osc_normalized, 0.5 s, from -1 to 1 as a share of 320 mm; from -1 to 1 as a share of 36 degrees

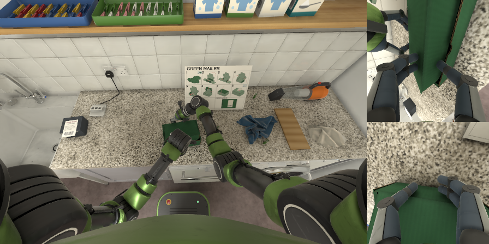R 592 28 63, 21 21 -95, 36 -93 -13, 40, tips 0 -29 146, 12 27 146, -12 28 147. L 444 33 112, 67 12 -73, -72 -13 -69, 35, tips 0 26 145, 12 -27 147, -12 -27 146. Base. Head 0 60. Camera 101 0 895, 50 0 -87, 0 -100 0

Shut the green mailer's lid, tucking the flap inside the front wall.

[0.000, 0.000, 0.000, 0.000, 0.000, 0.000, 0.38, 0.000, 0.000, 0.000, 0.000, 0.000, 0.000, 0.000, 0.000, 0.000, -0.029, -0.007, -0.057, -0.011, 0.091, -0.001, 0.45, 0.000, 0.010, 0.004, 0.000, -0.005, 0.001, 0.000, -0.007, 0.002, 0.000, 0.000, 0.000, 0.000, 0.000]
